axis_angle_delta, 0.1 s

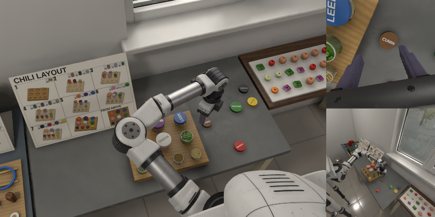R 671 -168 90, -1 1 -100, 61 -79 -1, 63. Base. Camera 109 241 1165, 50 -20 -84, -33 -94 3

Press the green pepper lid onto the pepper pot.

position: 1.3 -5.5 -1.4; rotation: -0.58 -0.80 -0.16 0.4
base: 0.0 0.0 0.0
